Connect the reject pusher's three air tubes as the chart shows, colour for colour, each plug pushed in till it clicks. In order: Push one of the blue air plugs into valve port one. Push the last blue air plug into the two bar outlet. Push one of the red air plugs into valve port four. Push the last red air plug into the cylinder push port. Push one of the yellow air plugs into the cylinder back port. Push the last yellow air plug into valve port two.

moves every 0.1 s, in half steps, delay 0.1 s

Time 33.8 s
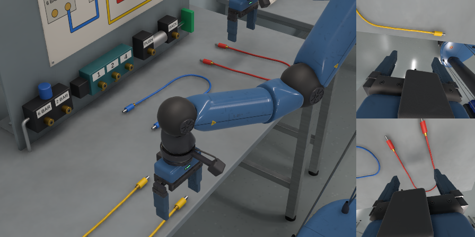C538 R549712631500600500564500576094e626662611 L499713447500600500564500576094e567665488

hold
B502501500
B509503500
B517505500
B524507500
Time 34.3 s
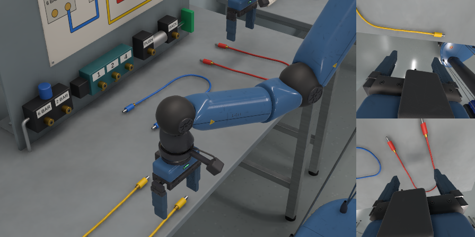C538 R547712632499600500564500576094e623662612 L497712448500600500564500576094e563665490

B528508500
B530509500
B528508500
B523507500
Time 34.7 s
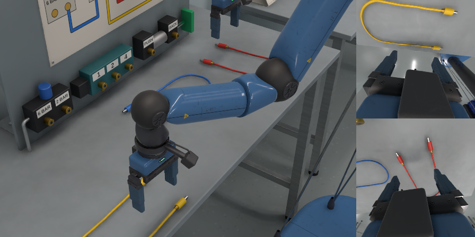C538 R533713638500600500564500576094e611662617 L483713454500600500564500576094e551665495

B517505500
B509503500
hold
hold
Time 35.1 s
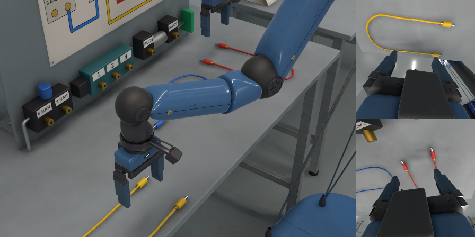C538 R529713640500600500564500576094e606662619 L479713456500600500564500576094e547665497

L500502528502490502496
L493510560502478502489
L489516583502470504500
L488518595504466506482
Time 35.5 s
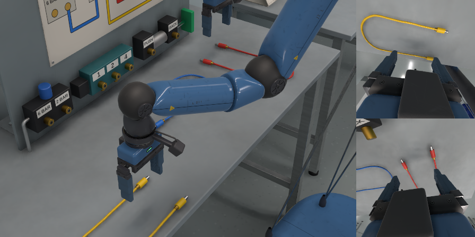C538 R529712640500600500564500576094e606662619 L478715469497600501550500587083e549668502

L488518597505464508500
L489516593505462510493
L491514594503462510500
L491514594503464510494
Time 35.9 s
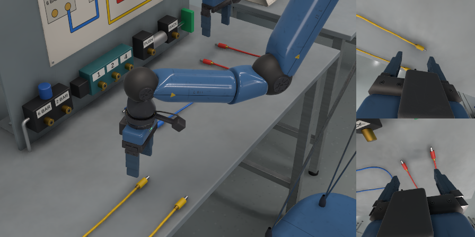C538 R529712640500600500564500576094e606662619 L475718488491600502527501596069e556673512

L489514593503464510500
L488514595503464510493
L488512595501464510500
L488510595501464510493
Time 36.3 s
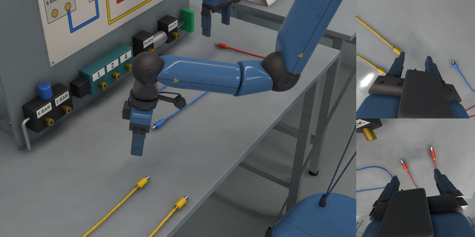C538 R529713640500600500564500576094e606662619 L472722511482598498496501600050e561675519

L488508595501464510500
L490508596499462510493
L490508596499462510500
L490506598499464510500
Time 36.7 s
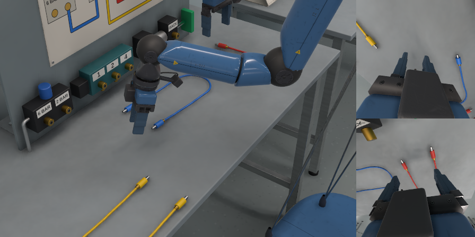C538 R529712640500600500564500576094e606662619 L470723533476597491468501595042e563676526

L490504598497464510500
L490504598497464510500
L488504595495464510500
L491506594495464510500
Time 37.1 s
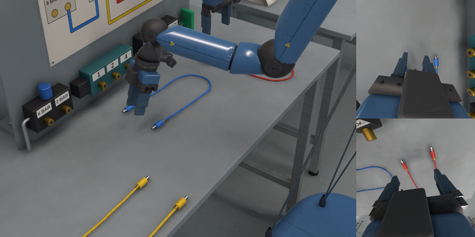C538 R529712640500600500564500576094e606662619 L467725551473595482446501584042e558673534

L491510588495464508500
L492516576498464506500
L492518554500472504500
L494518530500482502500
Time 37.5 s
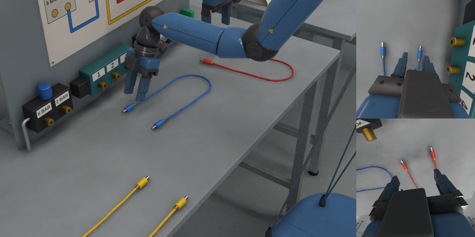C538 R529713640500600500564500576094e606662619 L465728567475593472427500568042e550668545

L499510512500490500500
hold
hold
L500500498
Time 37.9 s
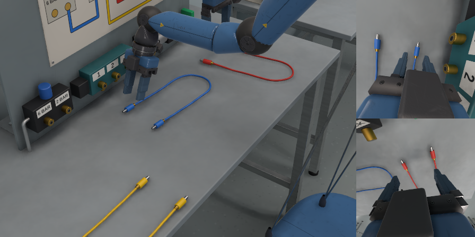C538 R529712640500600500564500576094e606662619 L465729569476593471424500565042e548667546

hold
L498504500
L492520497500502500500
L487538493
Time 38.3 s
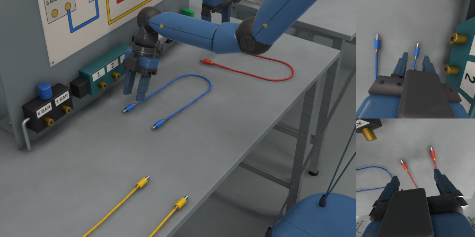C538 R529712640500600500564500576094e606662619 L464731569476593471424500565042e547666546

L487542491502502500500
L491534493
L496518496
L500504500500500500500
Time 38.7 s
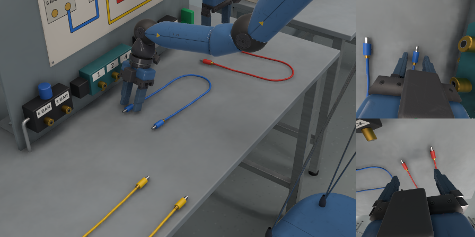C538 R529712640500600500564500576094e606662619 L462738567475593472425500566042e545665547

hold
L502500500500500500460
L502500500500500500460
L500500500500500500460
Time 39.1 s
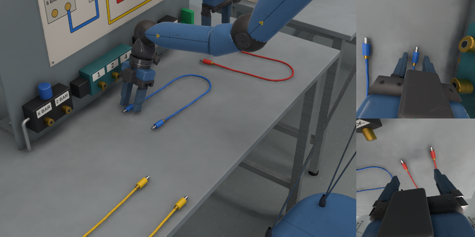C538 R529712640500600500564500576094e606662619 L462739567475593472425500566037e545664547

L500500500500500500463
hold
hold
hold
hold
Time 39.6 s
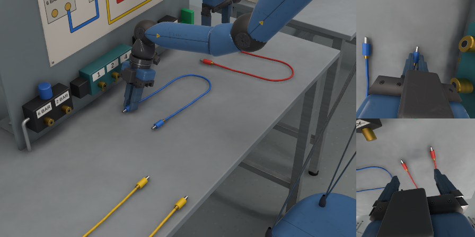C538 R529712640500600500564500576094e606662619 L462739567475593472425500566014e545664547

L497480492500502500500
L491462483500508500500
L488462479500518500500
L488472479500526500500
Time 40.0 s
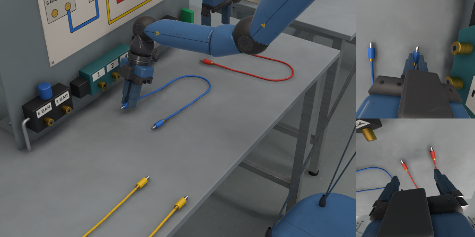C538 R529713640500600500564500576094e606662619 L461733565474593474430500571014e547666544

L489478483500532500500
L491482485498536502500
L495486490498536502500
L497486492500536500500
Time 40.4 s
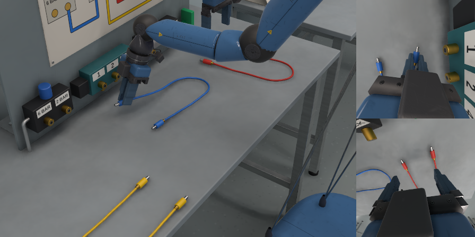C538 R529712640500600500564500576094e606662619 L459728561467593482453500588014e551669540

L499486492500536500500
L498484494500538500500
L500486494500538500500
L500486496500536502500
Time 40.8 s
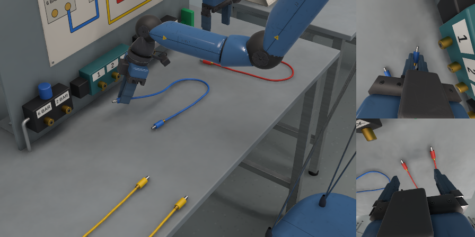C538 R529712640500600500564500576094e606662619 L458725560463593491477500597014e554672536

L500488496500536502500
L500488496500536500500
L502488498500536500500
L504488498500538500500
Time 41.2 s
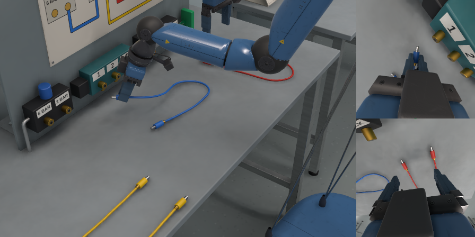C538 R529712640500600500564500576094e606662619 L459723559462592502504500600014e557673533

L502488498500538500500
L500488500500536500500
L500490500500536500500
L498490502500538500500
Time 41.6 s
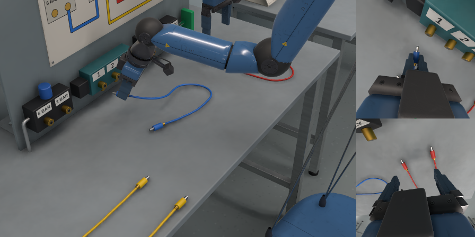C538 R529712640500600500564500576094e606662619 L459721559464592512532500595014e557673531

L494490502500536500500
L490492503500534500500
L486496503500528500500
L484498503500518500500
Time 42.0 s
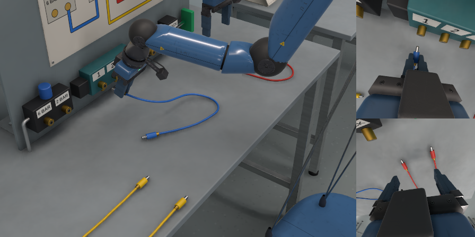C538 R529712640500600500564500576094e606662619 L457719560468592521555500583014e553672530

L490498501500508500500
hold
hold
R502498500
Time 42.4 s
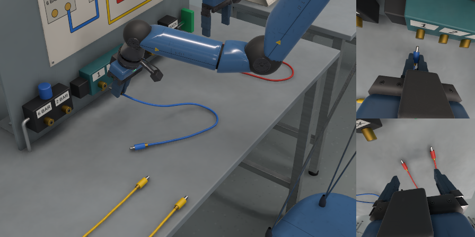C538 R529712640500600500564500576094e606662619 L455719560469592522558500581014e552671531

hold
L498500502
L487500511500502500500
L476500522
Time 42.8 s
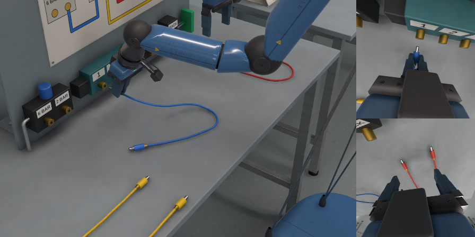C538 R529712640500600500564500576094e606662619 L453719562469592523559500581014e551671531

L472500524
L474498520
L481498517
L481498515502500502500
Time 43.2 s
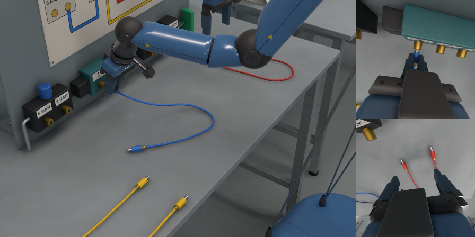C538 R530712640500600500564500577094e606662619 L450719564470593522558500581014e545668533

L477498516
L472498520
hold
hold
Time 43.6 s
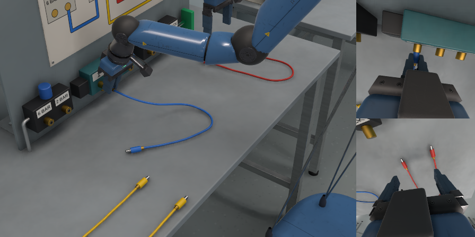C538 R530712639500600500564500577094e606662619 L449719565471593522558500581014e543666534

L485498509
L494498506
L500498502
L504498500
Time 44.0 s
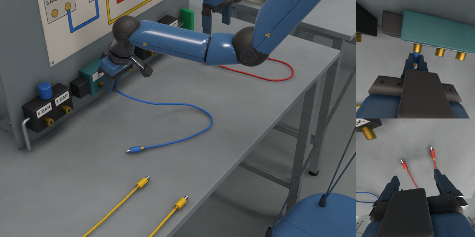C538 R529712640500600500565500576094e606662619 L449719565469593522558500581014e544667534

L504498500
L504498500
hold
hold
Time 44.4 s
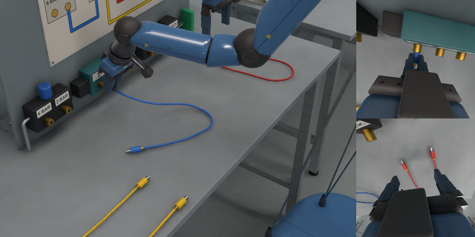C538 R529712640500600500565500576094e606662619 L449719565468592523558500581014e545668533

L504498500500502500528
hold
hold
hold
hold
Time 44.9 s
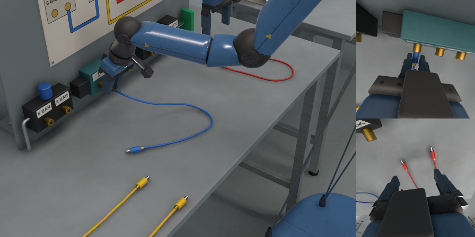C538 R529712640500600500564500576094e606662619 L449719565468592523559500581035e545668533

hold
L502496498
L509478493500496500500
L516458481500490500500
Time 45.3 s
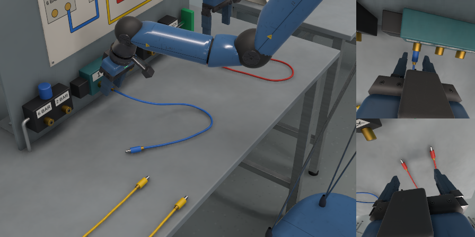C538 R529712640500600500564500576094e606662619 L450718565468592523559500581042e546668533

L523460464500482500500
L528474448500474498500
L531494438500468498500
L529510432498464500500
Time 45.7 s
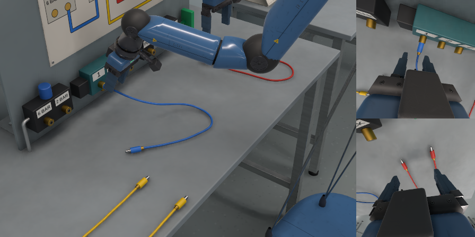C538 R530712640500600500564500576094e606662619 L456711554465592516542500591042e553672530

L529520434498464500500
L531522436500464498500
L531524436500464498500
L533526438500466500500
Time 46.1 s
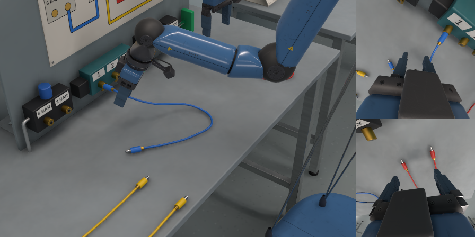C538 R529712640500600500564500576094e606662619 L462716540463593506515500599042e563676526

L533528440500466500500
L533530442500464500500
L531534444498464500500
L528538448498468500500
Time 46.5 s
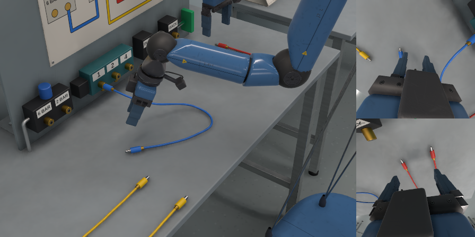C538 R529712640500600500564500576094e606662619 L469722528462593497492499600042e571678524

L519536459500476500500
L512528473500482500500
L505516486
hold
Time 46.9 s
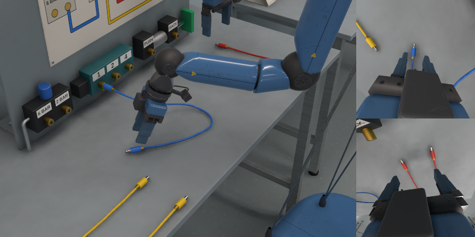C538 R529712640500600500564500576094e606662619 L473729521463593491475500597042e574678523

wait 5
L500498500
hold
hold
hold
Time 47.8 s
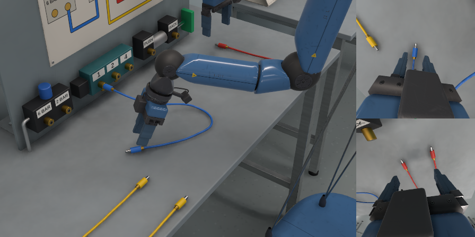C538 R529712640500600500564500576094e606662619 L472729520463593491475500597042e574678523

L496520498500494500500
L492540497500490498500
L492544497
L492534497500498500500
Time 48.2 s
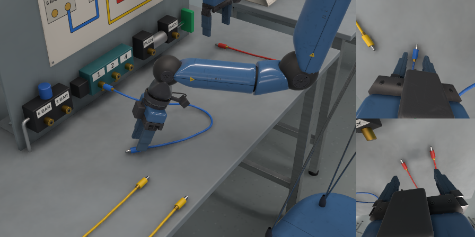C538 R529712640500600500564500576094e606662619 L471737520465593489471500596042e572678523

L496518498
hold
hold
L500498500500500500460
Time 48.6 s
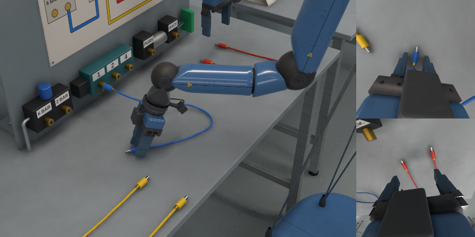C538 R529712640500600500564500576094e606662619 L471738520465593489471500596042e571678523

L500500500500500500460
L500500500500500500460
L500500500500500500462
hold
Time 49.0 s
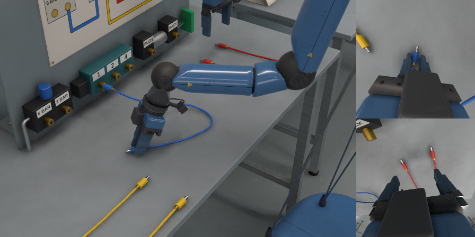C538 R529712640500600500564500576094e606662619 L471738520465593489471500596015e571678523

hold
hold
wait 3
L492480503500506500500
L479460506500514500500
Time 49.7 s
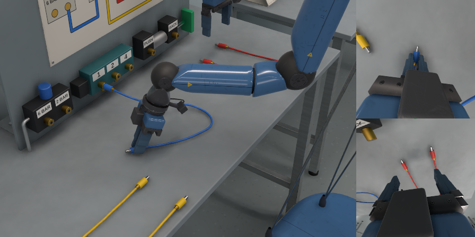C538 R529712640500600500564500576094e606662619 L470737520464593489472500596014e571678523

L465458511500524500500
L455468514500532500500
L451476516500534500500
L451478516500536500500
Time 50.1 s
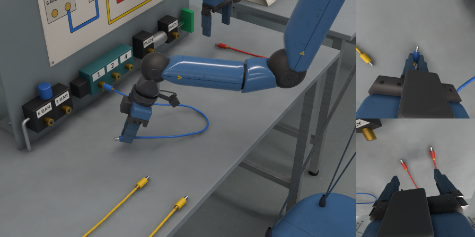C538 R529712640500600500564500576094e606662619 L461729523463593497494500600014e562676523

L451478514502536502500
L453478514502534502500
L453478514500534500500
L453476514500536500500
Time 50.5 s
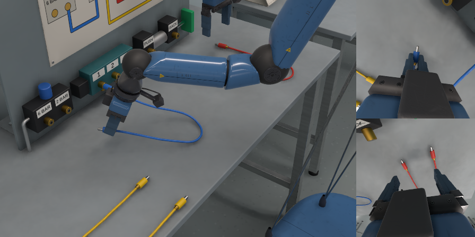C538 R529712640500600500564500576094e606662619 L449724527464593509524500597014e551672522

L455476512500536502500
L455478512500534502500
L453480516500534500500
L452482518500532500500
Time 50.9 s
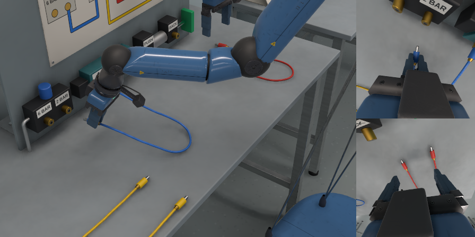C538 R529712640500600500564500576094e606662619 L439720529466592517546500589014e539665521

L461488517500526500500
L469494516500518500500
L483496511
hold
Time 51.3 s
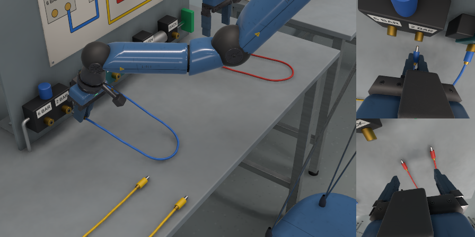C538 R529712640500600500564500576094e606662619 L432719532469593522558500581014e530658521

hold
hold
hold
hold
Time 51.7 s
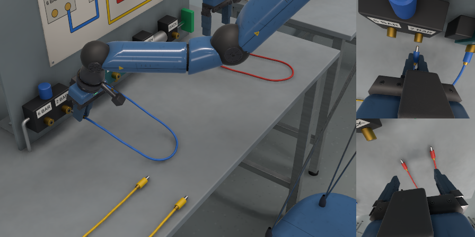C538 R529712640500600500564500576094e606662619 L432719532469592522558500581014e531658521

hold
L500500498
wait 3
L489500509500502500500
L479502516
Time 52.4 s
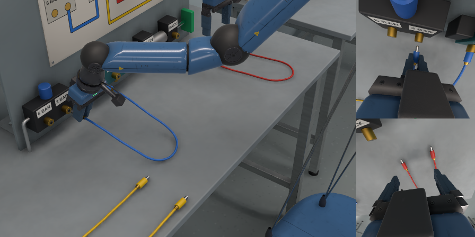C538 R529712640500600500564500576094e606662619 L432719533469592522558500581014e529657521

L477500516
L481500515
L481500515
L481500515502500502500
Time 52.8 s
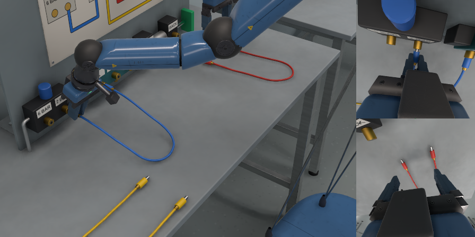C538 R530712640500600500564500577094e606662619 L429719535470593522559500581014e525653522

L477500516
L472500520502500504500
hold
hold
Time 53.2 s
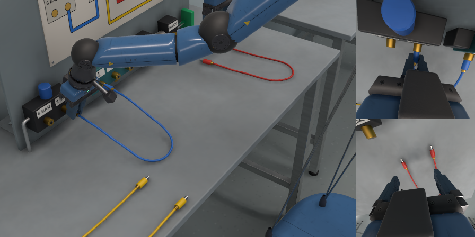C538 R530712639500600500564500577094e606662619 L428719536471593522559499581015e522650523

L485500511
L492500505
L498500502
L502500500
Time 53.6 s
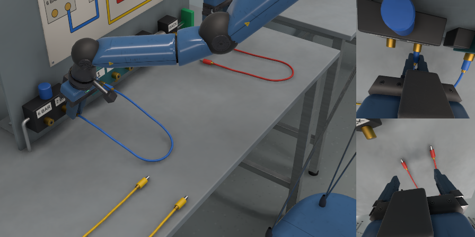C538 R530712640500600500565500576094e606662619 L428719536470593522559500581014e524653523

L502500502502500502500
L502498502
hold
hold
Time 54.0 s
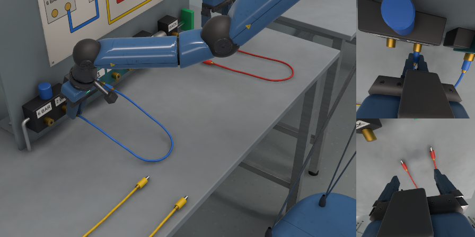C538 R529712640500600500565500576094e606662619 L428719536469592522559500581014e525654523

L502498502500500500528
hold
hold
hold
hold
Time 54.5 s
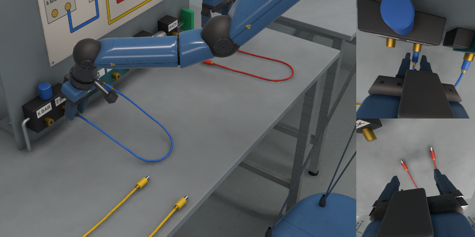C538 R529712640500600500564500576094e606662619 L428719536469593522558500581042e525654523

hold
R507498511 L506488498
R524496532 L514464495
R540494553502500502500 L533452509
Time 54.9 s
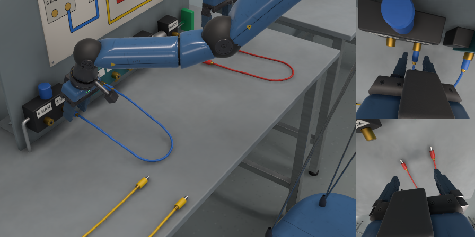C538 R530712642500600500564500577094e608663620 L429717535469593522558500581042e527656522

R553492570504500504500 L557458535500498500500
R558492581504500506500 L574476556498496498500
R558492583506500506500 L579492568
R556494581506500504500 L578506576498498498500
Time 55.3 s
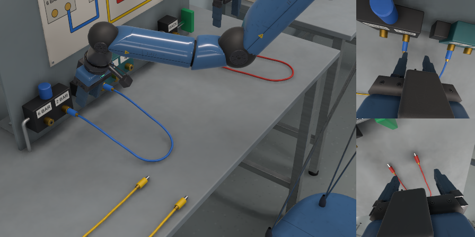C538 R542710657496600502564501576094e617667625 L441710543469593521557501582042e540666527

R554494579506500504500 L578514578
R547494566 L576516578500498496500
R534496547 L576516578500496496500
R520496528 L576518578500496498500
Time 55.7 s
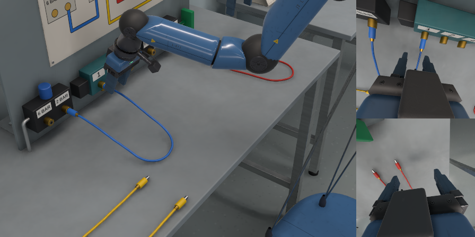C538 R552709673493600505564500577094e622669629 L458712561470593519555500583042e554672532

L578518576498498498500
L576518576498498498500
R500500500 L576518576500498498500
L576518576500498498500
